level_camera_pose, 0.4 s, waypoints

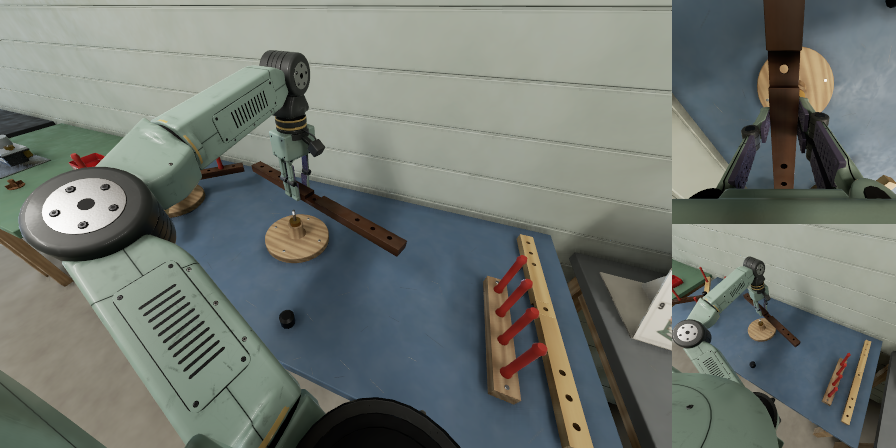R -92 339 511, 0 100 0, -67 0 -74, 31. Base. Head 23 42. Camera 504, 0 67 74, 100 0 0
R477585378500600500433500426031 B500500500 E500500

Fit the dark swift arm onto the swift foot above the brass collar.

R462587379500600501457500410020 E498500
